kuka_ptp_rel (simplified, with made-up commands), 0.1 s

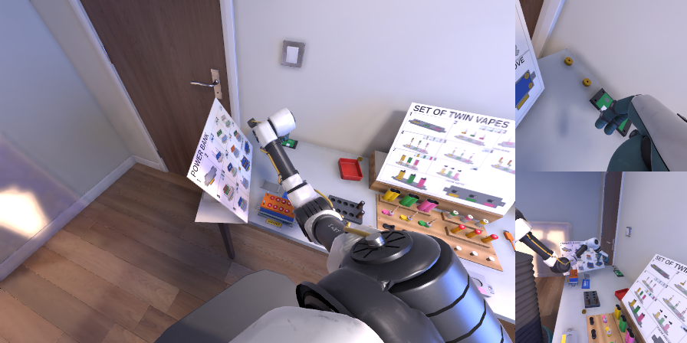R joints 30 23 85 0 -83 34, 559 -449 102, 0 0 -100, 77 -64 0, 58, tips 15 11 124, 24 83 125, 6 83 125, -10 40 66, -21 39 60. Torso joints 348. Base. Head -32 47. Camera 79 -49 646, 55 -36 -75, -53 -85 2

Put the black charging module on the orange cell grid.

PTP_REL {A1 -0.04, A2 0.01, A3 0.09, A4 0.01, A5 -0.04, A6 0.02}
GRIP(57.9)
SET_base({forward 14.5, left -7.1, turn_left 1.66})
